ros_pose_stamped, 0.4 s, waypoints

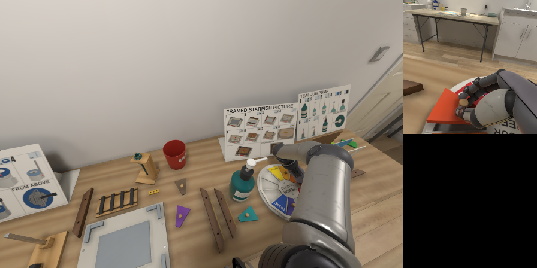R 288 -604 57, -11 -67 -74, -99 17 -1, 8, tips 12 29 104, 20 50 105, 5 51 105, -8 31 49. Base. Camera 128 -27 698, 67 -21 -71, -30 -95 0
pose: {position: {x: 0.2876, y: -0.6042, z: 0.0574}, orientation: {x: 0.600, y: -0.712, z: 0.237, w: 0.276}}
gripper: {position: 0.0084}
thumb: {thumb_x: 0.0119, thumb_y: 0.0291, thumb_z: 0.1042}
index: {index_x: 0.0200, index_y: 0.0495, index_z: 0.1051}
middle: {middle_x: 0.0053, middle_y: 0.0506, middle_z: 0.1048}
ring: {ring_x: -0.0081, ring_y: 0.0314, ring_z: 0.0492}
base: {forward: 0.0000, left: 0.0000, turn_left: 0.000}

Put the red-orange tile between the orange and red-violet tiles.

pose: {position: {x: 0.2877, y: -0.6009, z: 0.0447}, orientation: {x: 0.601, y: -0.712, z: 0.237, w: 0.275}}
gripper: {position: 0.0000}
thumb: {thumb_x: 0.0134, thumb_y: 0.0368, thumb_z: 0.1018}
index: {index_x: 0.0197, index_y: 0.0461, index_z: 0.1041}
middle: {middle_x: 0.0052, middle_y: 0.0479, middle_z: 0.1037}
ring: {ring_x: -0.0081, ring_y: 0.0317, ring_z: 0.0499}
base: {forward: 0.0000, left: 0.0002, turn_left: 0.000}
